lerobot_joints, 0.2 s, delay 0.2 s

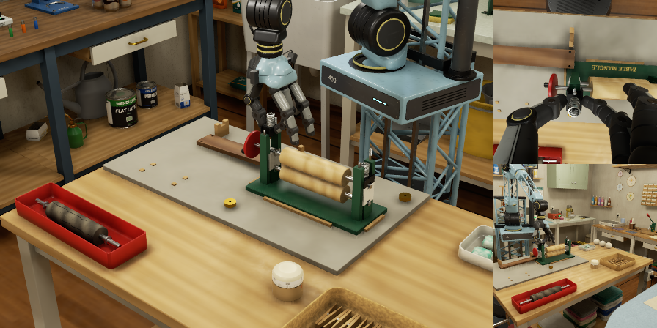R joints 12 15 34 123 -12 45 -77, 535 156 185, -1 -1 -100, -29 96 0, 24, tips 0 -26 175, 30 94 176, 0 21 178, -30 94 176. Torso joints 491. Base. Camera 1444 1498 936, -47 -75 -47, -84 54 -2
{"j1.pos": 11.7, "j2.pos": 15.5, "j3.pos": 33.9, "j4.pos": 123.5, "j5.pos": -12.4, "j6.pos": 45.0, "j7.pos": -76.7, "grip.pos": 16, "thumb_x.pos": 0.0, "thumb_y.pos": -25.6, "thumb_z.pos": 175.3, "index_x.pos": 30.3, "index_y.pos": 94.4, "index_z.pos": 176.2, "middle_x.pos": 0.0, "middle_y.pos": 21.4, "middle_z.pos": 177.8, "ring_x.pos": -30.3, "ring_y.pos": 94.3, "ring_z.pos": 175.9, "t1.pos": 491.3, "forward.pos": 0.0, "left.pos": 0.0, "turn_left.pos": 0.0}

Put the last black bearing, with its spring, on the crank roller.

{"j1.pos": 11.0, "j2.pos": 17.5, "j3.pos": 33.0, "j4.pos": 124.7, "j5.pos": -13.9, "j6.pos": 41.7, "j7.pos": -75.5, "grip.pos": 6, "thumb_x.pos": 0.0, "thumb_y.pos": -13.1, "thumb_z.pos": 170.8, "index_x.pos": 30.3, "index_y.pos": 95.1, "index_z.pos": 176.1, "middle_x.pos": 0.0, "middle_y.pos": 0.4, "middle_z.pos": 169.8, "ring_x.pos": -30.3, "ring_y.pos": 94.4, "ring_z.pos": 175.8, "t1.pos": 491.3, "forward.pos": 0.0, "left.pos": 0.0, "turn_left.pos": 0.0}
